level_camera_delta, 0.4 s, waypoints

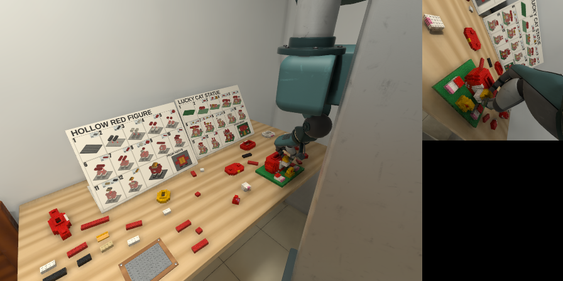R 290 445 680, 32 91 26, -64 0 77, 10, tips 17 29 125, 16 63 126, 7 45 63. Base. Camera 533, -1 47 88, 100 3 0

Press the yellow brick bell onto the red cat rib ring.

R497500499500499500490t500511497i501490497m500500500 B500500500
